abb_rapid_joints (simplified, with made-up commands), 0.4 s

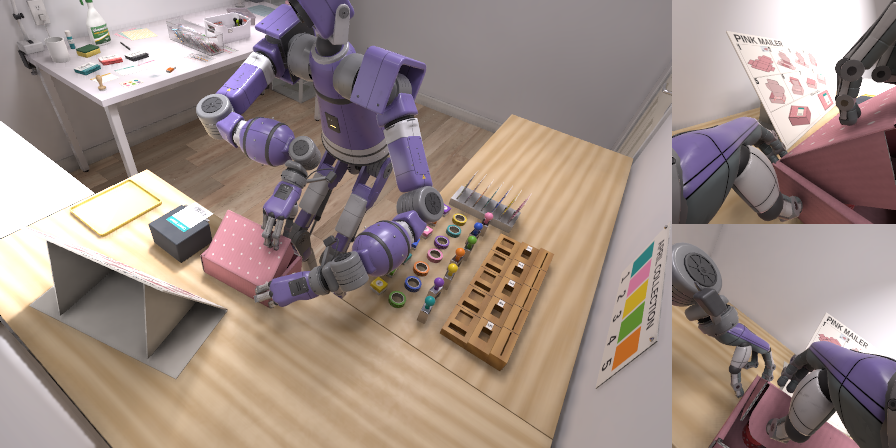R joints 96 -2 -92 101 17 -90 88, 464 188 139, 26 9 -96, 94 22 27, 43, tips 15 18 125, 24 76 125, 6 77 125, -10 40 66. L joints 47 45 -17 81 93 -56 -21, 542 243 52, -5 -55 -83, -92 35 -18, 47, tips 15 -16 124, 23 -79 125, 6 -78 125, -10 -40 66. Torso joints 422. Base. Camera 932 670 838, -60 -41 -69, -63 77 9
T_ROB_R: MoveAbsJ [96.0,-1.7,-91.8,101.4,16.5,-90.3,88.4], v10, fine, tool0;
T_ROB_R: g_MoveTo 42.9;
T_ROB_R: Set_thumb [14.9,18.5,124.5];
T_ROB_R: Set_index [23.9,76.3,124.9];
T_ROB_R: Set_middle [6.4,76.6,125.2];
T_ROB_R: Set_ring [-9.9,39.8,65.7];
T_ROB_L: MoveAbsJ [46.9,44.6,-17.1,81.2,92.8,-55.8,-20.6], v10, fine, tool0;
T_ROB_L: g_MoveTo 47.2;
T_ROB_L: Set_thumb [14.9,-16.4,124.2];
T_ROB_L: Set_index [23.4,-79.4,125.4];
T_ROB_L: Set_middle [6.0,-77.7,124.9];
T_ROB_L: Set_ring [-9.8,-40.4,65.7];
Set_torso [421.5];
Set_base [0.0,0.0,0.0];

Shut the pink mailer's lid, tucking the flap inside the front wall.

T_ROB_R: MoveAbsJ [95.7,-1.8,-92.2,100.6,15.8,-89.6,88.5], v20, fine, tool0;
T_ROB_R: g_MoveTo 27.9;
T_ROB_R: Set_thumb [15.1,23.2,124.3];
T_ROB_R: Set_index [24.1,76.8,124.9];
T_ROB_R: Set_middle [6.4,76.4,125.2];
T_ROB_R: Set_ring [-10.0,39.8,65.8];
T_ROB_L: MoveAbsJ [46.9,44.6,-17.1,81.2,92.9,-56.0,-20.8], v10, fine, tool0;
T_ROB_L: g_MoveTo 43.7;
T_ROB_L: Set_thumb [14.9,-16.3,124.2];
T_ROB_L: Set_index [23.6,-72.1,124.6];
T_ROB_L: Set_middle [6.0,-78.0,124.7];
T_ROB_L: Set_ring [-9.8,-40.4,65.8];
Set_base [0.1,0.1,0.0];
